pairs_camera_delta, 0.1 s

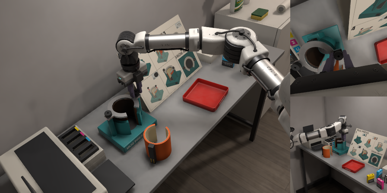R -37 -17 1008, 12 73 67, 74 -51 44, 27. Base. Camera 816, -12 -74 -66

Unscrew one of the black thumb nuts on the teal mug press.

position x=+0 y=+0 z=+0 rotation rx=-3.9 ry=-22.6 rz=-20.8 grip=-27 | base forward=+0 left=+0 turn_left=+0.0
